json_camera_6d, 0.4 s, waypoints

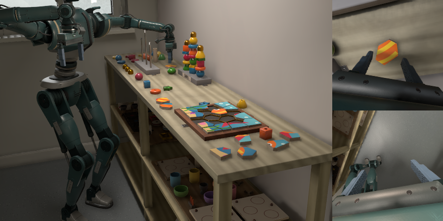R -404 -217 1664, 3 94 33, -45 31 -84, 110. L 29 -340 2591, 4 94 34, 10 -34 93, 71. Base. Camera 597, -3 -94 -33
{"right": {"position": [-0.404, -0.217, 1.664], "rotation": [0.894, 0.123, -0.431, -0.447, 0.311, -0.839], "gripper": 0.110}, "left": {"position": [0.029, -0.340, 2.591], "rotation": [-0.994, 0.004, 0.109, 0.101, -0.343, 0.934], "gripper": 0.071}, "base": [0.000, 0.000, 0.000]}

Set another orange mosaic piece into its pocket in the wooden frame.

{"right": {"position": [-0.404, -0.217, 1.664], "rotation": [0.894, 0.123, -0.430, -0.447, 0.311, -0.839], "gripper": 0.110}, "left": {"position": [0.032, -0.311, 2.602], "rotation": [-0.993, 0.000, 0.116, 0.109, -0.343, 0.933], "gripper": 0.071}, "base": [0.000, 0.000, 0.000]}
